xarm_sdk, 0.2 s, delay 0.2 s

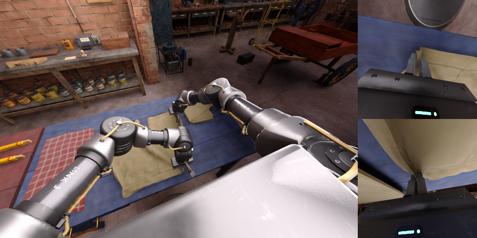R 726 -227 798, 53 -1 -85, 2 100 0, 4. L 314 -122 795, -3 1 -100, 8 100 1, 10. Base. Camera 120 -27 1506, 58 -23 -78, -37 -93 0
right.set_servo_cartesian([725.7, -227.1, 797.6, -179.9, 31.9, 179.0])
right.set_gripper_position(29)
left.set_servo_cartesian([313.8, -121.7, 795.1, 179.6, -1.7, 175.3])
left.set_gripper_position(76)
base.move(0.0, 0.0, 0.0)

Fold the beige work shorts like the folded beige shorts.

right.set_servo_cartesian([725.9, -226.8, 795.4, -180.0, 31.7, 179.0])
right.set_gripper_position(42)
left.set_servo_cartesian([313.7, -122.7, 791.9, 180.1, -1.8, 175.3])
left.set_gripper_position(37)
base.move(0.1, 0.0, 0.0)
